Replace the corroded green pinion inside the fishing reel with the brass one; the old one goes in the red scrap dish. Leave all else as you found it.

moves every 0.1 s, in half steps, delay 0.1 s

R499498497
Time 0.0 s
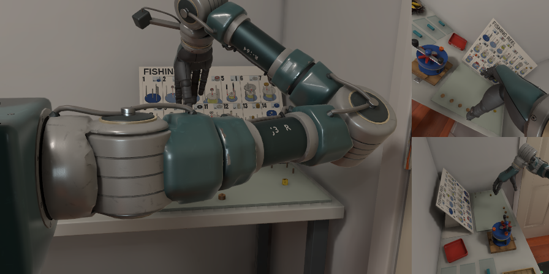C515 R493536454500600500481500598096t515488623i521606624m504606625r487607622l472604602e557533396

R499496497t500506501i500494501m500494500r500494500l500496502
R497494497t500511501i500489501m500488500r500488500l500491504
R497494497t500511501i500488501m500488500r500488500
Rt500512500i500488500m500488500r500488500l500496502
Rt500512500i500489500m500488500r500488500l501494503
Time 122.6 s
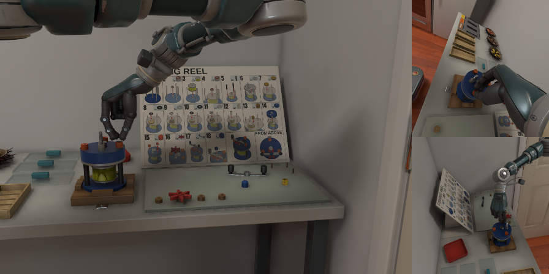C515 R455554461492600495406494533003t515538625i524556625m507556626r490540566l479539559e526487393

hold
R498498499500502500500
R499498497
hold
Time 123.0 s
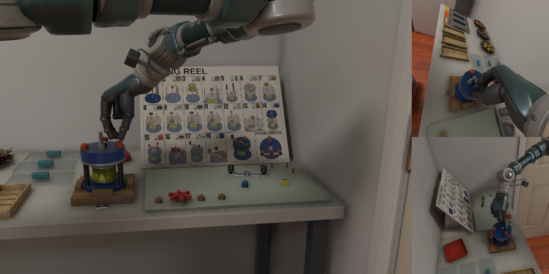C515 R455554462492600495408494539003t515538625i524556625m507556626r490540566l479539559e526487391

Ri497501500m497500500e498492499
hold
hold
hold
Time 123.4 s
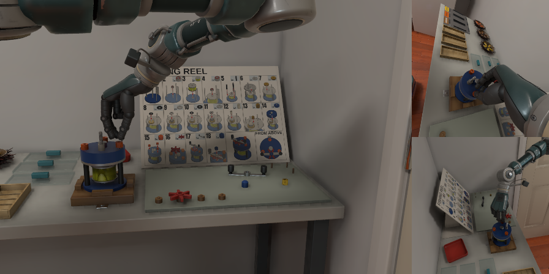C515 R455554461492600496408494539004t515538625i521557625m504556626r490540566l479539559e526486392

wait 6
R501512498
R502522501500496500500
R502518501502478501500
R501508498504454501500e482502529
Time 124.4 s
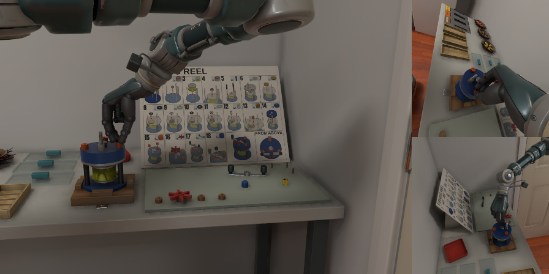C515 R456556462492600496406494534004t516537625i521557625m504556626r490540566l479539559e525487393

R499508497506420502500t498501500m501499499e468504554
R499506497509392504500e450508577
R499506497509376504500t497502499m502498499
R499504497509372506500t497505498i500499500m501497499
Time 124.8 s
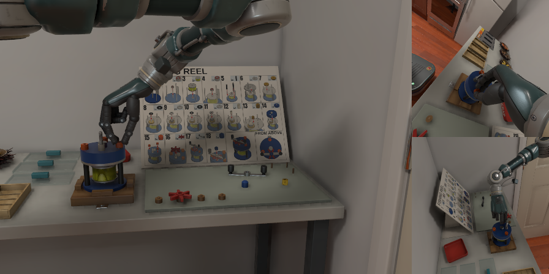C515 R456557462492600496406491468006t516536625i521558625m505557625r490540566l479539559e517488406

R499502497509372506500t497507498i500498500m500496499
R499502497509374506500t498508497m499495499e421500574
R499504497511372504500
R499502497511372504500t498502499i500499499m500500499
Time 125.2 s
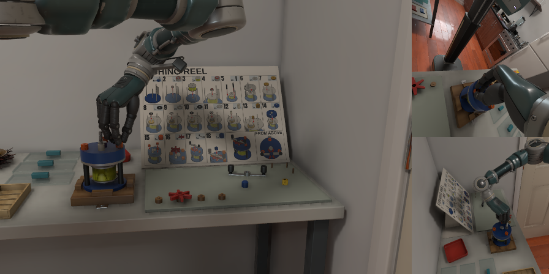C515 R456557462491600496465493407005t515537624i521558626m504556626r490540566l479539559e502488421

R501502498509372504500t498503500i499498499m500500499
R500502500510374502500t498505500i499497498e451470530
R498500499510372502500t499508499e465456518
R498500499509372504500t501510498i500497499m501498500
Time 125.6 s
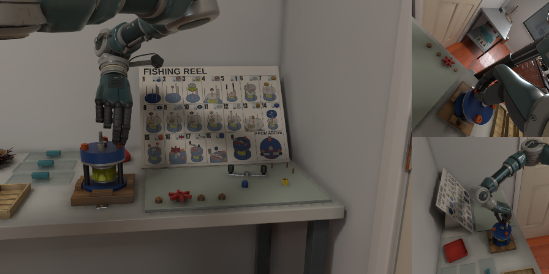C515 R456557462491600496550501413006t513537625i521557625m504557625r490540566l479539559e493482426

R501502498509372504500t501511497m501496500
R501502498509374504500e519472486
R501502498509374504500t500501499i500500501m500498500
R498504499509374504500t500496499i501502502m499499499
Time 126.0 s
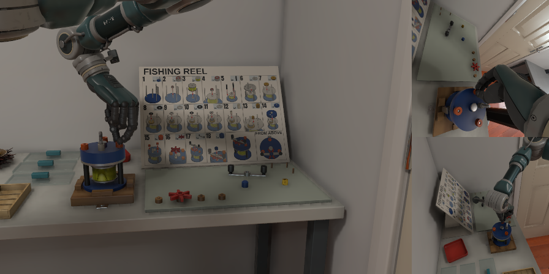C515 R456556462491600495598508483000t513541624i521556625m504555626r490540566l479539559e496477424

R498504499510374506500t500494499i501503502m499500498
R497504497510372506500t501493499i500501500
R498502495510372506500t501493501i500499499m500502499
R494502493510372506500t501495502m500501501
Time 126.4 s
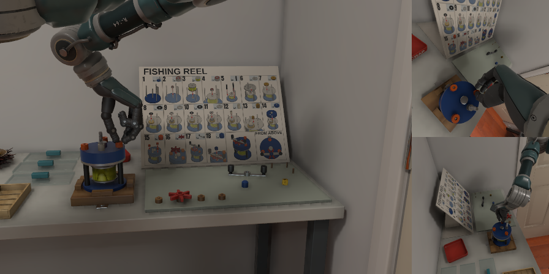C515 R456556463491599495575510565006t514536622i521557626m503555624r490540566l479539559e510476413

R494500493510374506500t501498503
R497500492510376506500t501501504m501500501
R498500495511390504500t501504502
R499500497510406506500t501510499
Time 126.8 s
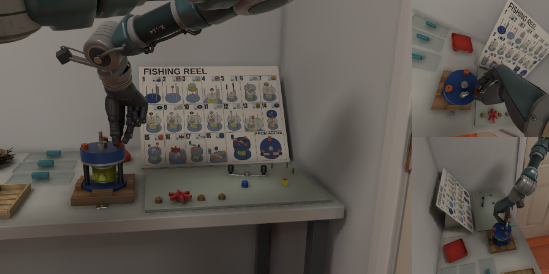C515 R456556462492600494502506600009t515533627i522558626m504556625r490540566l479539559e524481395

R497500497509420506500t502513496i499498499
R499498497507444505500t500509496i498496498m499498500
R498498499506470502500t498501498i498494498m499497500
R498492499t497499497i499491497m500495499
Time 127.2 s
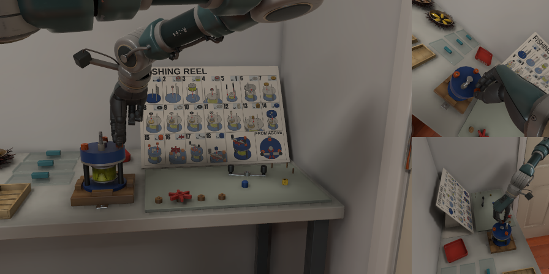C515 R456556462492600495461501592008t515535626i520559626m503556626r490540566l479539559e527483389

R498488499t498501496i500490497m501495498
R499488497499500502500e506508490
Rt500503501i502506502m500503500
R500498496500500500500i501508503m500505501
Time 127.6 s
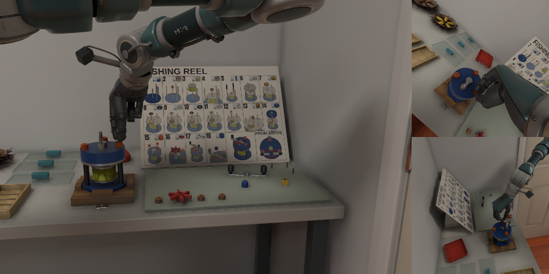C515 R456555462492600495460501592001t514536623i521552624m504553624r490540566l479539559e528484388

Ri501506502m500503501
Ri500501500
R496500499500502500500t501497500i502501500m502502500
R497500497500526496500t501492500i502505500m502507500e497508507
R497500497499558491500t501493500i502505500
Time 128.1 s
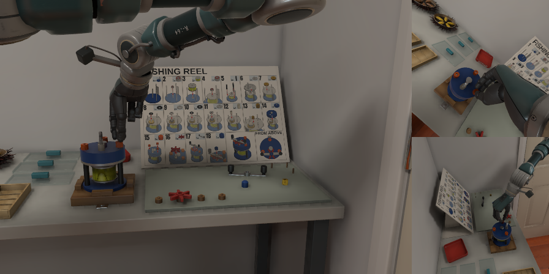C515 R456555462492600495462501592006t514537624i522558626m505557625r490540566l479539559e528484388

R497498497500578489500
R496496499502586490500
R496498499502588490500
R496500499502588490500
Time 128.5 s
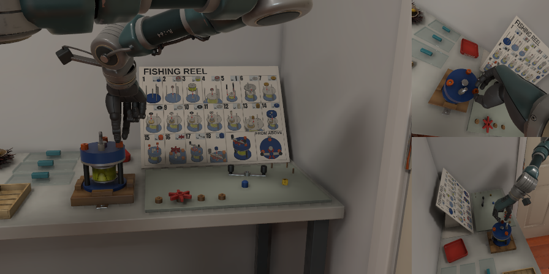C515 R456555462496600498515502599017t515531624i524563626m506563625r490540566l479539559e522483399

R499500497504564491500
R499498497502530494500
hold
hold
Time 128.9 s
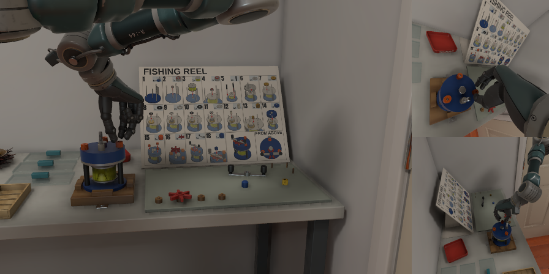C515 R456555462500600501549499587017t515531624i524563626m506563625r490540566l479539559e516483407

hold
hold
hold
hold
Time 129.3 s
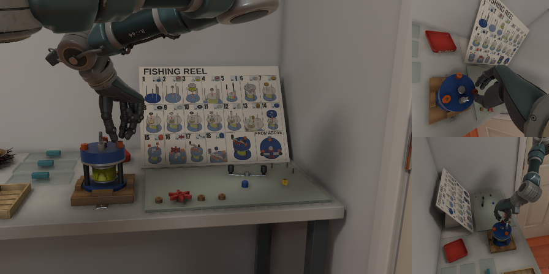C515 R456555462500600500549500587017t515531624i524563626m506563625r490540566l479539559e516483407

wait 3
R497506497
R495514496
R493516495
R495512496
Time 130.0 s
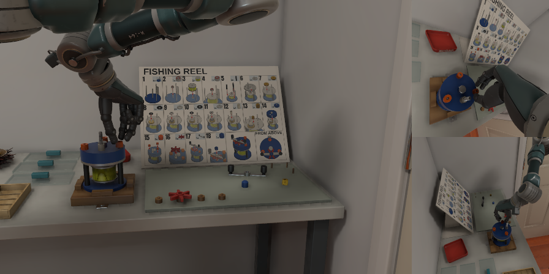C515 R456556462500600500549500587017t515531624i524563626m506563625r490540566l479539559e515484407

hold
hold
hold
Rt500505500i500494500m500495500
hold
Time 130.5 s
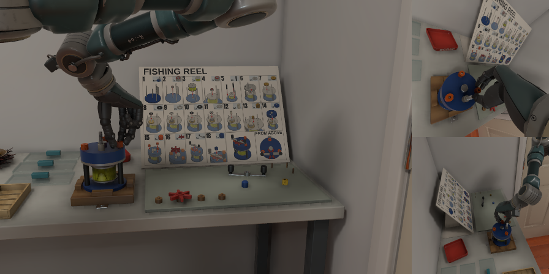C515 R455558462500600500549500587016t515531624i524562626m506563625r490540566l479539559e515484408

Rt500505500i500494500m500495500
Rt500499500i500497500
Rt501504499i499497499m500498499
R497500497t501508497i499496498m500497498r500500497l500500497
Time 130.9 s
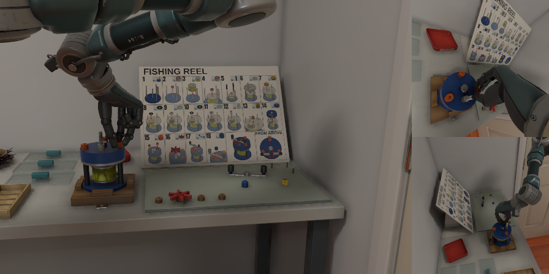C515 R455558462500600500549500587009t515534625i524557626m506558626r490540566l479539559e515484408

Ri499497498l501500497
Rt501509498i499496499m500497499r500500497
R499500497m500496499r500500497l501501498
Rt500507499l500500498
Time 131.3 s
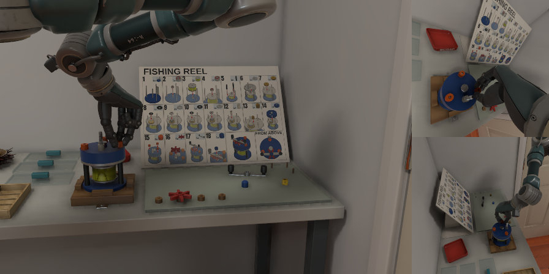C515 R455558462500600500549500587007t515535624i524557626m506558625r490540562l479539556e515484408

Rt500507498i499495498r500500497l500500498
Rl500500498
hold
R499500497500484500500i499496499r500501498l500501499
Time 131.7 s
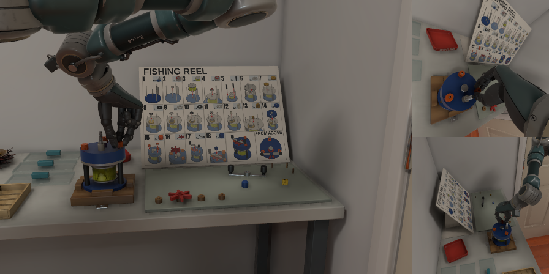C515 R455558462500600500549500587007t515535624i524557625m506558626r490540559l479540554e515484408

R499498497500454500500e531496461
R499498497500430500500
R500498496500422500500t501508498r499501499l500501499
R499498497499428502500
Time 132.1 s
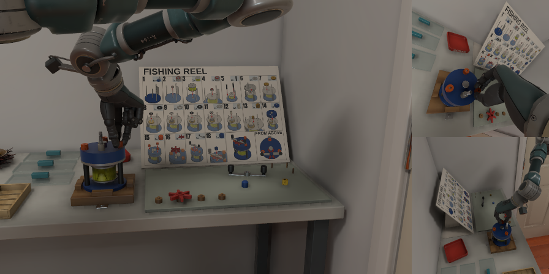C515 R455558462501600500517500599007t515535624i524557626m506558626r490541558l479541553e520484402

R499494497499438502500
R498492499500446500500
R496492499502450501500
R498494499502462501500
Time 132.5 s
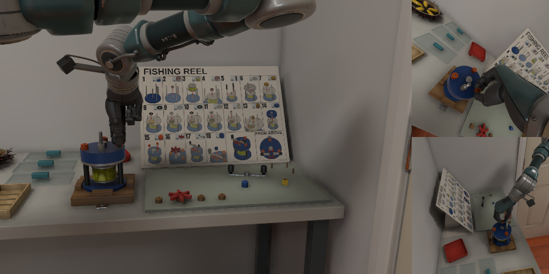C515 R455557462501600500470500596007t515535625i524557626m506558626r490542557l478541552e526485391

R499496497502480501500
R499498497500494500500
hold
hold
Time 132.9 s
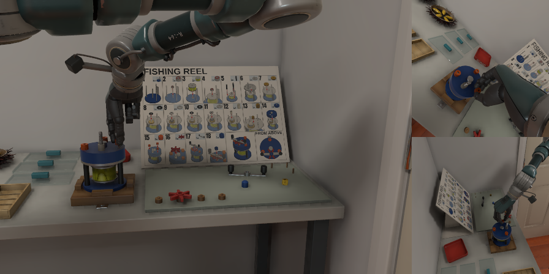C515 R456556462500600500462500592007t515535625i524557626m506558626r490542557l478541552e527485389

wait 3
R499484497
R503468497e504490489
R525456502500506500500
R553456506500516500500
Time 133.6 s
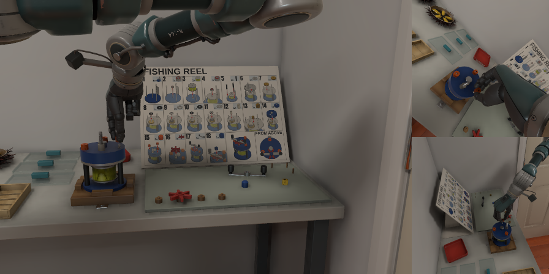C515 R456552462500600500462500593007t515535625i524557626m506558626r490542557l478541552e528484387

R585472513500530500500
R604490516500542500500
R611514519500550500500
R607530517501552498500
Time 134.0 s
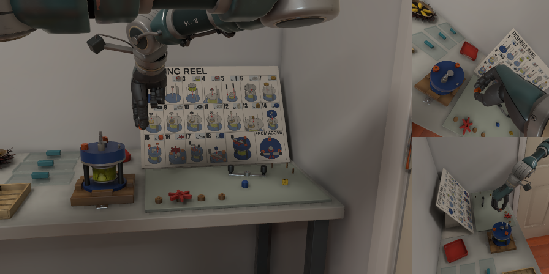C515 R475548465500600500484500599007t515535625i524557626m506558626r490542557l478541552e532487377

R602548515501554498500
R595560515501556498500
R590570512501554498500
R584576512501552498500
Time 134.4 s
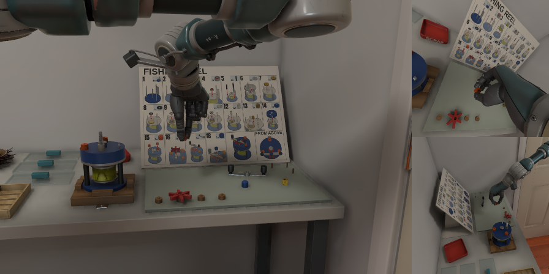C515 R496559468500600500523500597007t515535625i524557626m506558626r490542557l478541552e532488376

R575582511500546500500
R567584510500538500500t502508498r500501500
R545576505501524498500
R523564501
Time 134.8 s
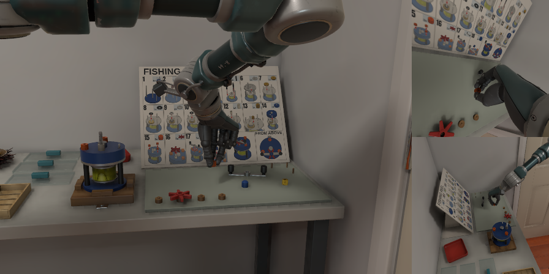C515 R511575471500600500551501586007t515535625i524557626m506558626r490542557l478541552e530490382

R507546499
R501528498
R499512497
R497502497
